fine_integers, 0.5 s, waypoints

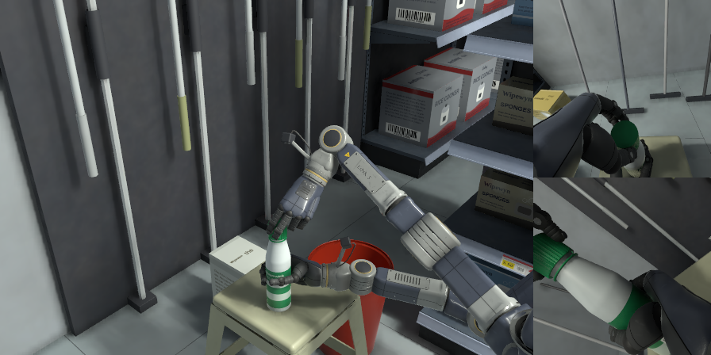R 691 240 566, 23 97 5, 97 -23 0, 21, tips 15 22 122, 22 62 124, 4 54 123, -12 59 120, -28 73 109. L 682 209 701, 40 14 -91, 34 -94 0, 36, tips 16 -20 124, 24 -71 126, 6 -72 125, -10 -43 56, -22 -42 51. Camera -23 996 1415, 60 -64 -48, -74 -67 -2
69147,23989,56628,-13316,-10573,-14082,2111,1526,2225,12209,2172,6234,12358,369,5439,12327,-1238,5900,11998,-2808,7332,10906,68182,20916,70120,-29532,-5151,-6564,3573,1578,-2044,12446,2406,-7078,12552,570,-7158,12493,-1002,-4307,5597,-2201,-4186,5080

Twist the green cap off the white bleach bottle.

69196,24098,56672,-13342,-10620,-14101,561,1604,5273,11300,1984,4390,11682,429,4731,12015,-1204,5484,11855,-2830,7179,10920,68258,20824,70124,-29580,-5160,-6609,5489,1555,-972,12410,2430,-8214,12570,557,-8363,12509,-1002,-4107,5847,-2201,-4036,5330
